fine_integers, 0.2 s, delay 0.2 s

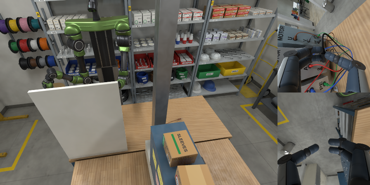R 303 -520 222, 22 -4 -97, 17 99 0, 22, tips 0 -20 129, 12 19 130, -12 19 131. L 585 -82 222, 50 -70 -51, -51 24 -83, 5, tips 0 11 127, 12 -10 130, -12 -11 131. Base. Camera 1505 178 1113, -78 9 -63, 14 99 -3
30317,-52003,22224,2492,29071,-310,2165,0,-1994,12907,1152,1886,13035,-1151,1874,13091,58545,-8242,22153,-11260,23366,-14630,454,0,1099,12689,1152,-1037,12961,-1151,-1093,13066,0,0,0

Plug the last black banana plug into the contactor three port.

30312,-52006,22218,2493,29074,-322,2188,0,-1992,12966,1152,1888,13078,-1152,1940,13067,63635,-8803,26673,-1763,25867,-15136,0,0,180,12169,1151,-241,12547,-1151,-166,12576,-5,-6,-1
